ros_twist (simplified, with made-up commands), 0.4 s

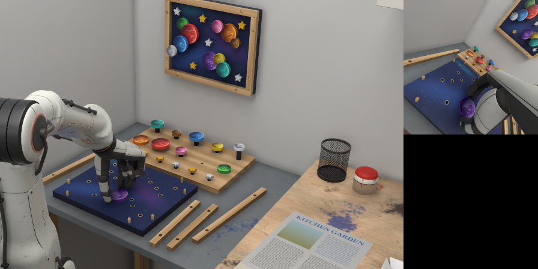R 493 186 49, 0 -1 -100, 99 16 -1, 62, tips 21 25 176, 33 109 178, 9 108 178, -14 59 91, -30 56 82. Base. Camera -470 -688 886, 75 47 -46, 55 -84 3

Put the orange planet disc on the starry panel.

twist: {linear: {x: 0.050, y: 0.026, z: 0.051}, angular: {x: 0.00, y: 0.00, z: -0.01}}
gripper: {position: 0.062}
thumb: {thumb_x: 0.000, thumb_y: 0.000, thumb_z: 0.000}
index: {index_x: 0.000, index_y: 0.000, index_z: 0.000}
middle: {middle_x: 0.000, middle_y: 0.000, middle_z: 0.000}
ring: {ring_x: 0.000, ring_y: -0.003, ring_z: 0.002}
little: {little_x: -0.001, little_y: 0.000, little_z: 0.007}
cmd_vel: {linear: {x: 0.000, y: 0.000}, angular: {z: 0.000}}
